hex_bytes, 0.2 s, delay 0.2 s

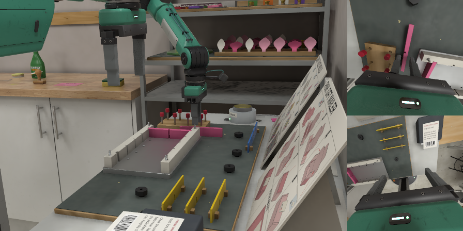R -93 107 739, 0 100 0, -31 0 -95, 110. L 63 343 1243, 0 100 0, -31 0 -95, 25. Base. Camera 1231, -1 25 97, 100 4 0

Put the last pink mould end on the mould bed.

8008008008008008000007FE800855800800800C61800800800
